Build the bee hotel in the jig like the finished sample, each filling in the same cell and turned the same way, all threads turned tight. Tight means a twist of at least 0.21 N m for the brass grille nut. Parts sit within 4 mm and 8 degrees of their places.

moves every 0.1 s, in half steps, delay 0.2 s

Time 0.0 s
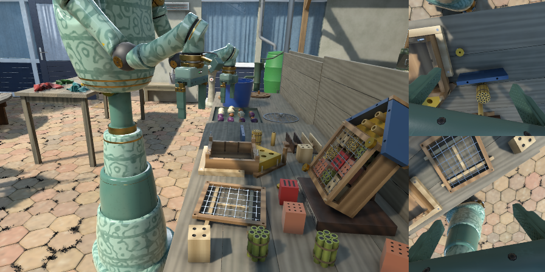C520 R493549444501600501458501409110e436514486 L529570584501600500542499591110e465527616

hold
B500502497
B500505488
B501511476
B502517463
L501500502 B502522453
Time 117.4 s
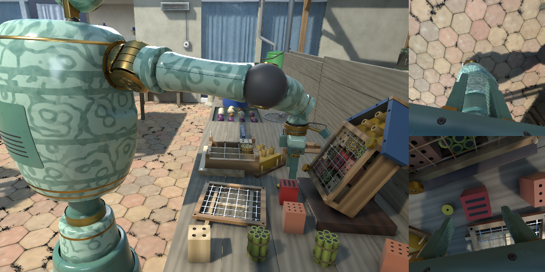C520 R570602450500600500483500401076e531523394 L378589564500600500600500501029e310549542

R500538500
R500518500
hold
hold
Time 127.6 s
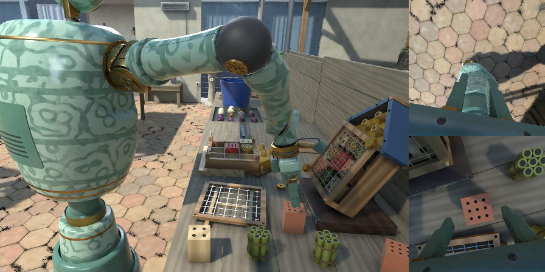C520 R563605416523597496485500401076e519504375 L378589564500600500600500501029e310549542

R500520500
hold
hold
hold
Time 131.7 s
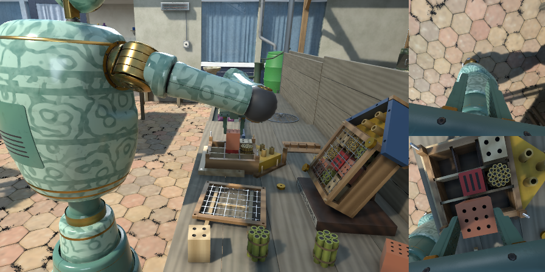C520 R528589510502597524600500492052e535539424 L378589564500600500600500501029e310549542

R499496498
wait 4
R501496497
hold
R499496498
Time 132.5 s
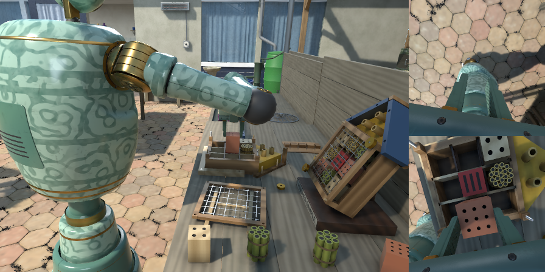C520 R528590509502597525600500492052e535539423 L378589564500600500600500501029e310549542

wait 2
R499498498
R501502497
R501512497
R499522498
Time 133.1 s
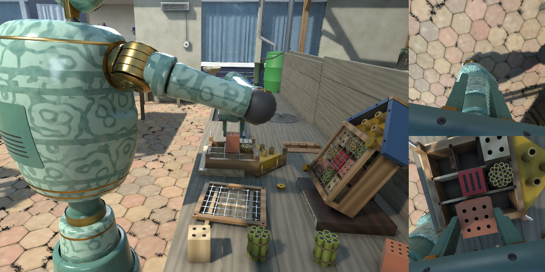C520 R528590509502597525600500492052e535539423 L378589564500600500600500501029e310549542

R499524498
R499522498
R499520498
R500520500
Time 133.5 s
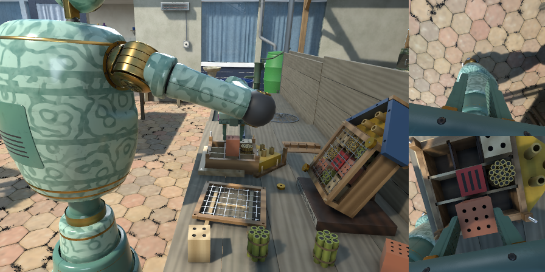C520 R528595509502597525600500492052e534541423 L378589564500600500600500501029e310549542

R499524498
R499530498
R499534498
R499536498
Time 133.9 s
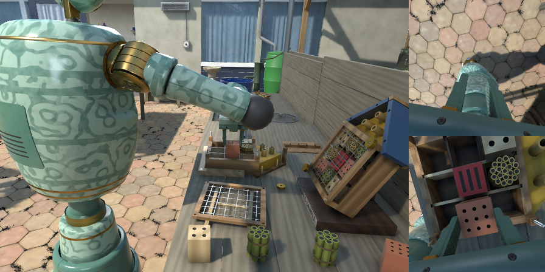C520 R528601509502597525600500492052e533544423 L378589564500600500600500501029e310549542

R499526498
R499516498
R499506498
hold
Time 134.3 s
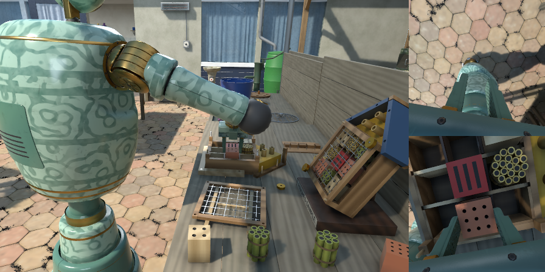C520 R528608509502597525600500492052e532547423 L378589564500600500600500501029e310549542

hold
R500500500500500500510
R500500500500500500507
hold
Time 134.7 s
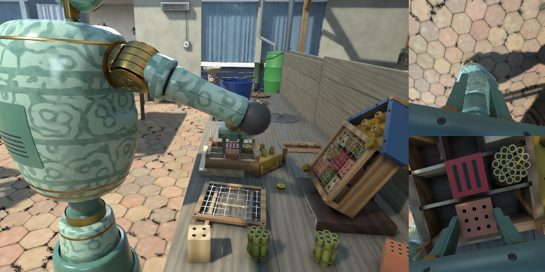C520 R528608509502597525600500492052e532547423 L378589564500600500600500501029e310549542

hold
R499488498
R499466498
R505446489498498501500
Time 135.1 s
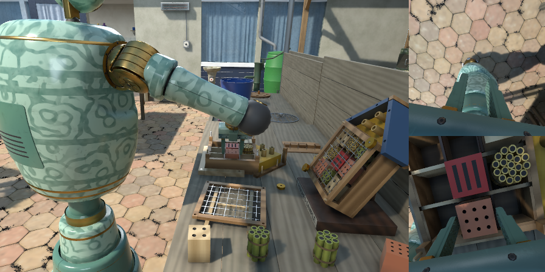C520 R528608509502597525600500492059e532546423 L378589564500600500600500501029e310549542

R509436470496494501500
R519448442491488501500
R529474414487480502500
R536494395486476500516
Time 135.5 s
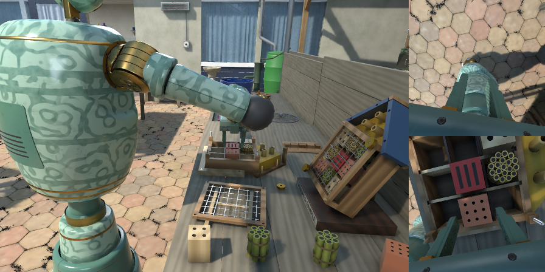C520 R530596503501598522600500496059e534539418 L378589564500600500600500501029e310549542

R539500388483476499500
R538500386483476499500
R537500389483476499500
R537500389484476498500
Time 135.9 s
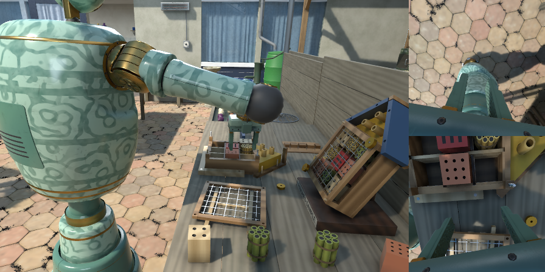C520 R539595480499599511599500514075e533530402 L378589564500600500600500501029e310549542

R540500390483476497500
R540498390482476495500
R540498390482476495500
R540498390485476495500
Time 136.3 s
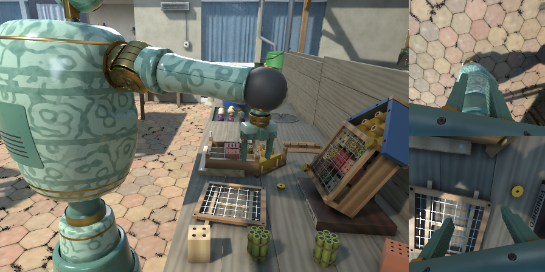C520 R546596459500600501596500530075e530519389 L378589564500600500600500501029e310549542

R540498390486476493500
R540498390486476493500
R541498391486476493500
R544498392486476493500
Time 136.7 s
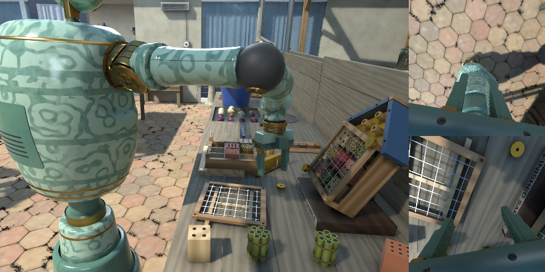C520 R555595435506599490589500546075e524507381 L378589564500600500600500501029e310549542

R542498393486476490500
R543498390486474490500e471470474
R544496392486474490500e476480478
R553496398488476489500
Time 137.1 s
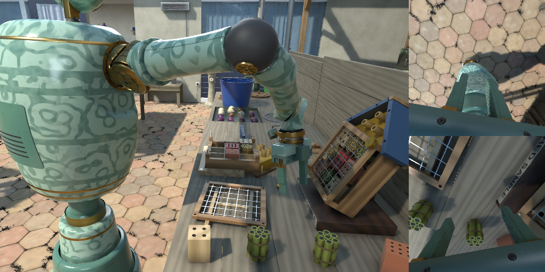C520 R565596412514597482579500562075e518499375 L378589564500600500600500501029e310549542

R564496405488476489500
R580498421490478488500
R593498438490478488500
R602498454491480489500
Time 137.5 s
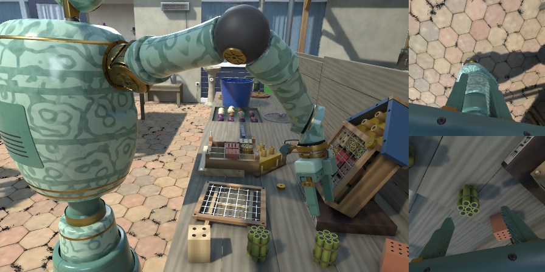C520 R577595391525594477566500575075e516498373 L378589564500600500600500501029e310549542

R603498468493482490500
R591498478494486492500
R568498486496490493500
R542498494499494496500
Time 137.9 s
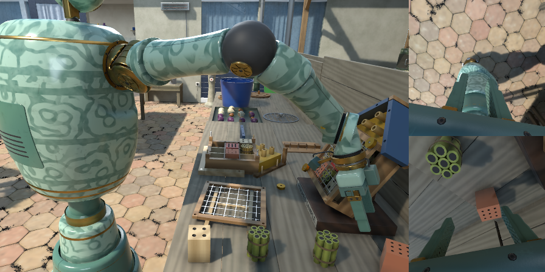C520 R601595381536590476554501584075e522506378 L378589564500600500600500501029e310549542

hold
hold
R499500503499500498500
hold
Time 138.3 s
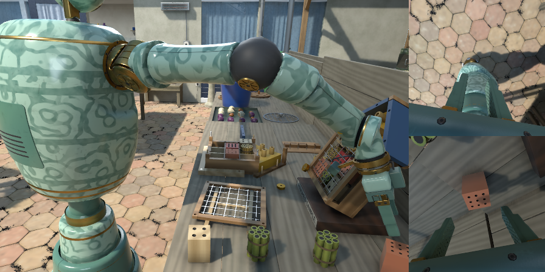C520 R606595380538589477552500586075e523509379 L378589564500600500600500501029e310549542

hold
hold
hold
hold
hold
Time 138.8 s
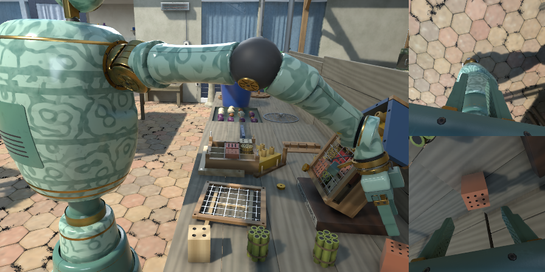C520 R606595380539589476552500586075e523509379 L378589564500600500600500501029e310549542

R500500500
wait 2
R510520493
R519540490
R524560486
R523566485
R515558490
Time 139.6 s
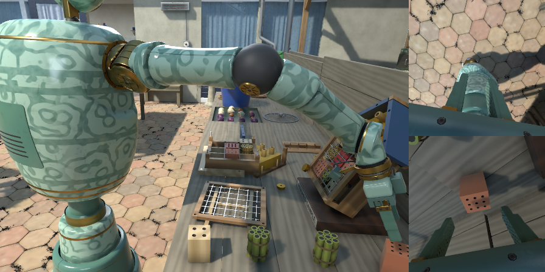C520 R609601379539589476552500586075e527516384 L378589564500600500600500501029e310549542

R504542495
R499522498
hold
hold
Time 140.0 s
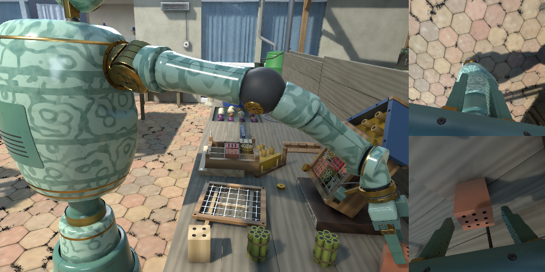C520 R611612377539589476552500586075e529524389 L378589564500600500600500501029e310549542

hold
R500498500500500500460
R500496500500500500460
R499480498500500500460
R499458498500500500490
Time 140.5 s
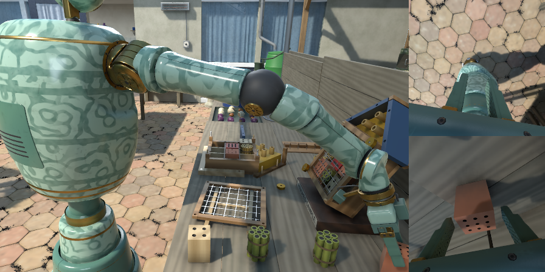C520 R611612377539589476552500586052e529524389 L378589564500600500600500501029e310549542

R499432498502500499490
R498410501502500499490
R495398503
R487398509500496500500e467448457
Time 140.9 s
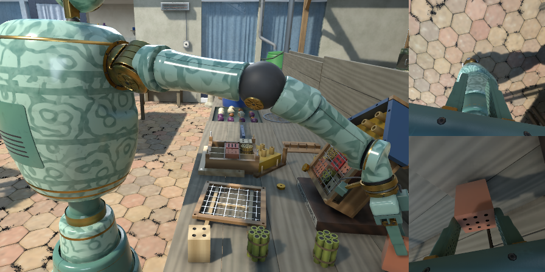C520 R611602377539589477552500585053e526515383 L378589564500600500600500501029e310549542

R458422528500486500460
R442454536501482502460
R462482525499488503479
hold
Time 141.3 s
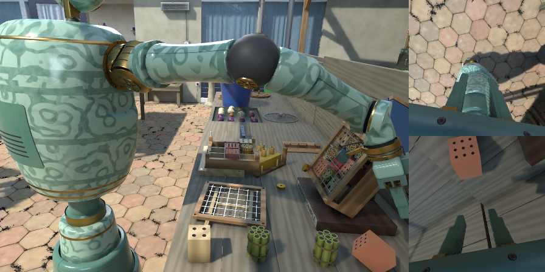C520 R606583381541589479546500589006e518503374 L378589564500600500600500501029e310549542

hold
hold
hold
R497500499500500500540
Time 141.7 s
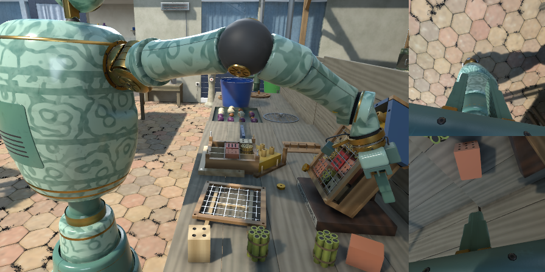C520 R603582383541589480543500590000e517502374 L378589564500600500600500501029e310549542

R489506502503494505540
R476512504505490511540
R463516505507484517534
R452522508509478521500
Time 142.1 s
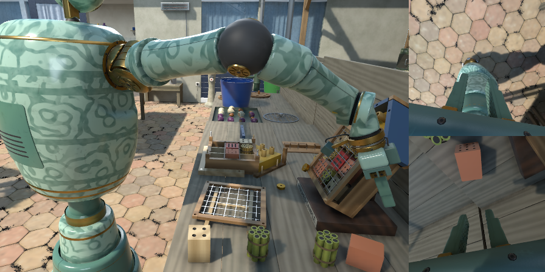C520 R600583383538591483540500592053e517502373 L378589564500600500600500501029e310549542

R446526509508474523500
R445528508508474526500
R443528509506474527500
R443526509506476527500
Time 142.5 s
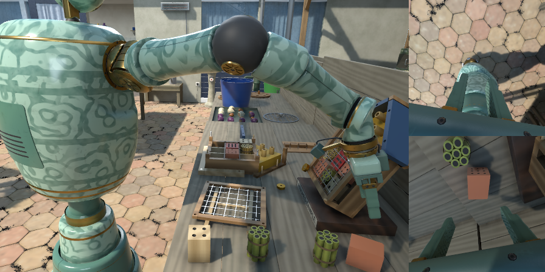C520 R591588385527596493525501597074e514501370 L378589564500600500600500501029e310549542

R444524506505476526500
R450522504502478525500
R462518504502484521500
R472512502502488513500
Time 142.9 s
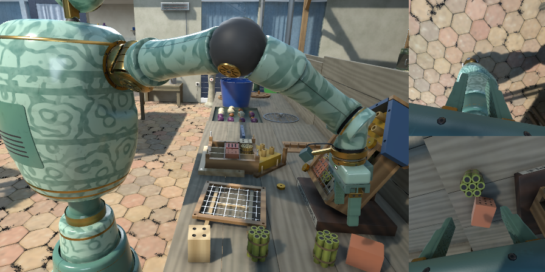C520 R578594386506600499505500600074e514502370 L378589564500600500600500501029e310549542

hold
R494500499499498503500
hold
hold
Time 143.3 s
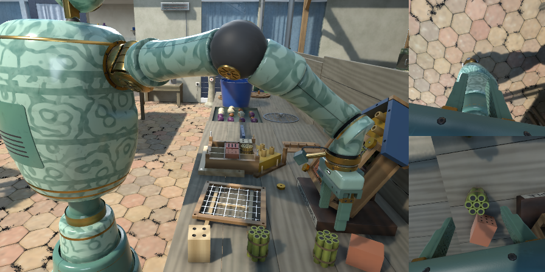C520 R574596386500600500499500600074e514503370 L378589564500600500600500501029e310549542

R500522500
R502544499
R503560501
R503566501
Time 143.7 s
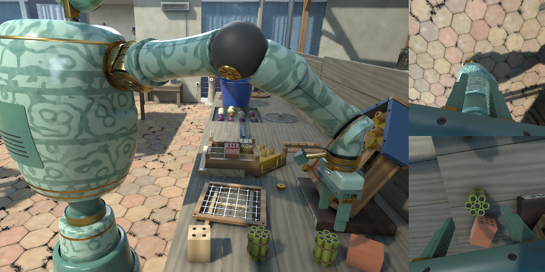C520 R574599386500600500499500600074e516505371 L378589564500600500600500501029e310549542

R500558500
R500540500
R499520498
hold
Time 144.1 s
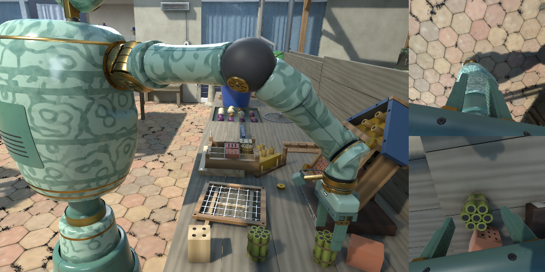C520 R575612387500600500499500600074e520511375 L378589564500600500600500501029e310549542

hold
hold
R500498500500500500471
hold
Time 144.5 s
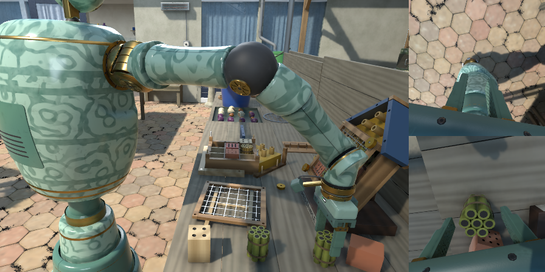C520 R575613386500600500499500600072e520511375 L378589564500600500600500501029e310549542

hold
hold
R500490500
R500474500500500500492
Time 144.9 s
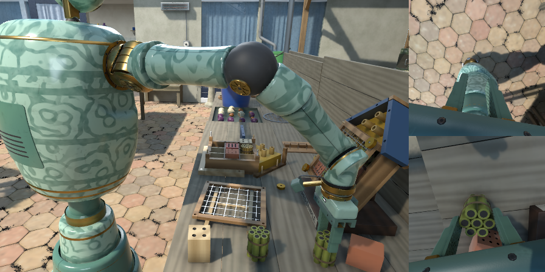C520 R575613386500600500499500600050e520511375 L378589564500600500600500501029e310549542

R500450500
R498428501
R498410501
R498400504
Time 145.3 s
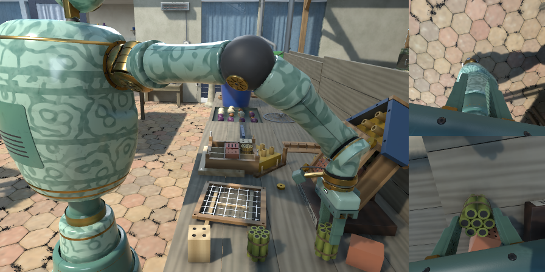C520 R575603387500600500499500600050e517506372 L378589564500600500600500501029e310549542

R494406523500506500500
R487428557500512500500
R480458585500518500500
R475482600501520502500
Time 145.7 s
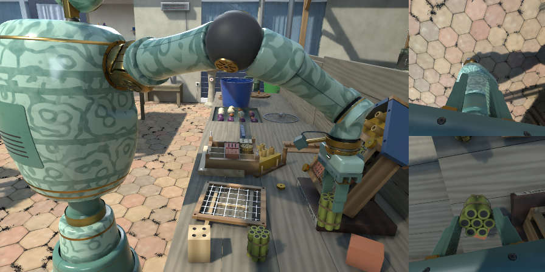C520 R573584392501600500504500600050e512498369 L378589564500600500600500501029e310549542

R474496606501520502500e521508517
R474502606500522500500
R474502606502522499500
R474500606502522499500
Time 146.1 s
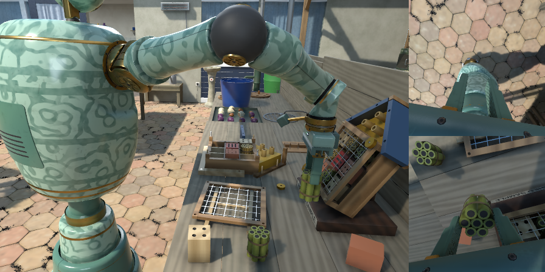C520 R568582414500600499519501598050e516498373 L378589564500600500600500501029e310549542

R474500606501522502500
R474500606501522502500
R474500606502522499500
R474500606502524499500
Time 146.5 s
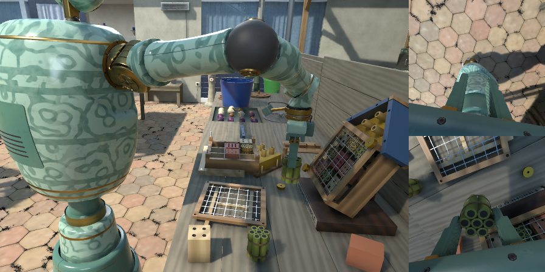C520 R562582437500600500534501594050e523505380 L378589564500600500600500501029e310549542

R474500606500524500500
R474500606500522500500
R474500606502522499500
R473500604502522499500
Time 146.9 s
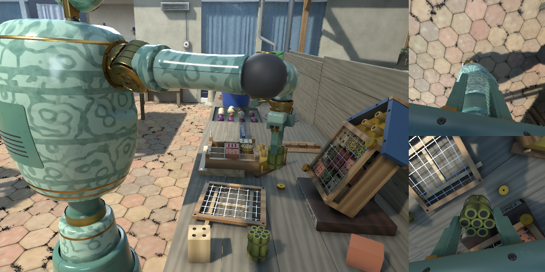C520 R556582460500600499550501587050e531520392 L378589564500600500600500501029e310549542

R474500606500522500500e521552594
R474500606500522500500
R474498606502522499500
R473500604502522499500
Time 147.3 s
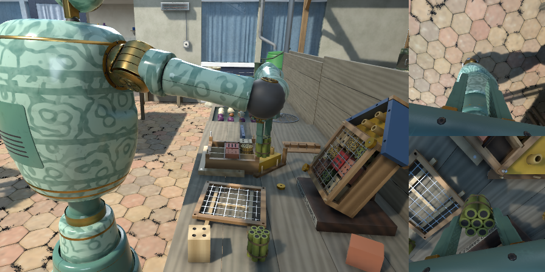C520 R550582485500600499564501576050e535532412 L378589564500600500600500501029e310549542

R476508598502522499500
R478520586502518499500
R483530564500514500500
R490538533
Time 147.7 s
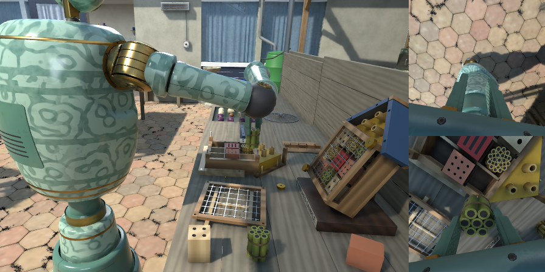C520 R545584504500600500574500567050e535537432 L378589564500600500600500501029e310549542

R497532509502502499500
hold
R501502497
hold
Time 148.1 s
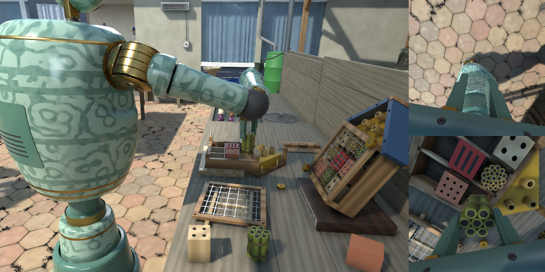C520 R544590508500600500576500565050e533541436 L378589564500600500600500501029e310549542

hold
R500500500501500502500
R500504500
R499514498
R499526498
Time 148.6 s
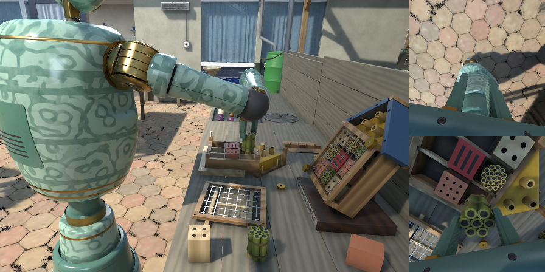C520 R544590508500600500576500565050e533541436 L378589564500600500600500501029e310549542

R499532498
R500530500
R500526500
R499522498
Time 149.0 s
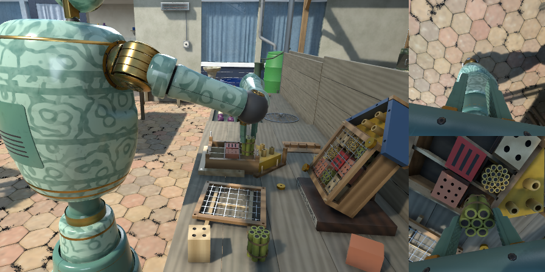C520 R544596508499600500576500565050e532544436 L378589564500600500600500501029e310549542

R499526498
R499532498
R500538500
R500540500
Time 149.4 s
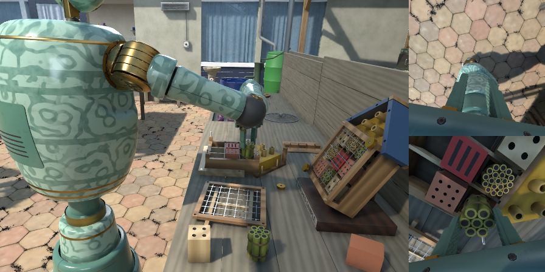C520 R544602508499600500576500565050e531547436 L378589564500600500600500501029e310549542

R500530500
R499520498
R499510498
hold
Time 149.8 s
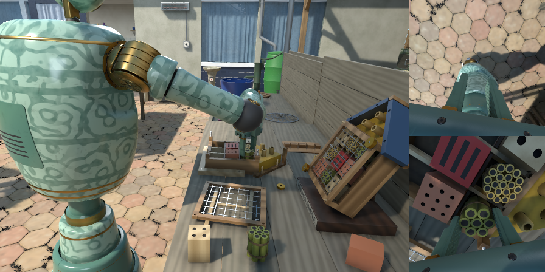C520 R544610508499600500576500565050e529550437 L378589564500600500600500501029e310549542

hold
hold
R500500500
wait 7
R500500500500500500510
R500500500500500500505
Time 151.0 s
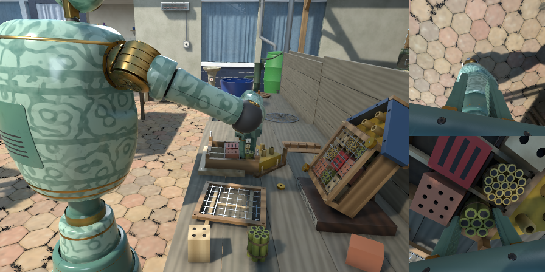C520 R544610508499600500576500565050e529550437 L378589564500600500600500501029e310549542

hold
hold
R499494498
R499476498
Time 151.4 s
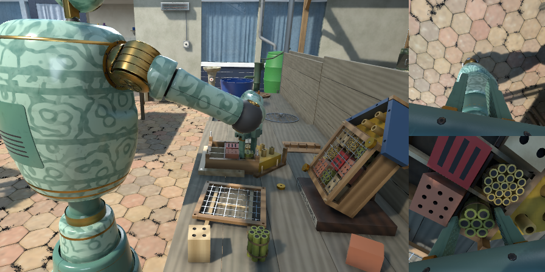C520 R544610508499600500576500565055e529550437 L378589564500600500600500501029e310549542

R501454497
R503436483499500498500
R509430463494498494500
R516456430489494491500
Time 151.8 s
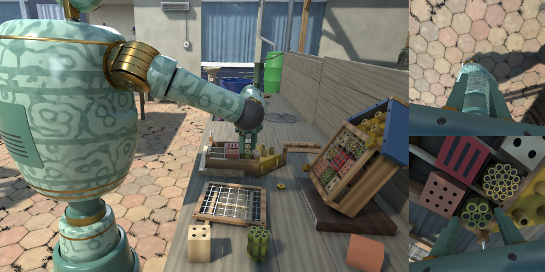C520 R544602507500600500576500565055e531546435 L378589564500600500600500501029e310549542

R523484401484492487521
R526498387480492484500
R528498386480492484500
R528500386480490484500
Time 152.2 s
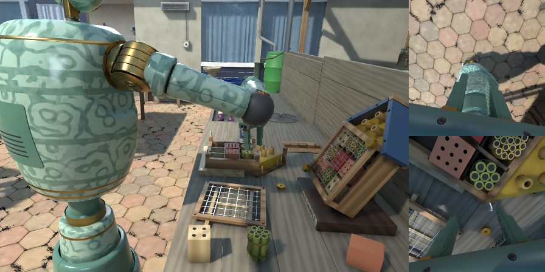C520 R549596488510599490573499568076e534539421 L378589564500600500600500501029e310549542

R528498386482490483500
R528498386482490483500
R526498387482492483500
R527498389482492483500
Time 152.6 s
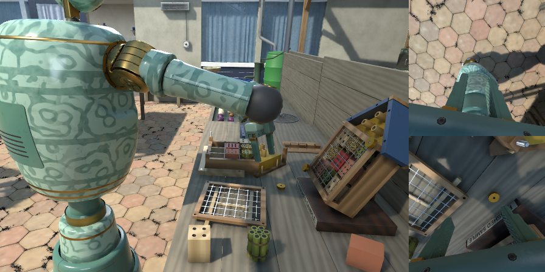C520 R555596464524595479568499574076e534532404 L378589564500600500600500501029e310549542

R527496389482490481500
R530496389482490481500
R531496391485492481500
R535496393485492481500
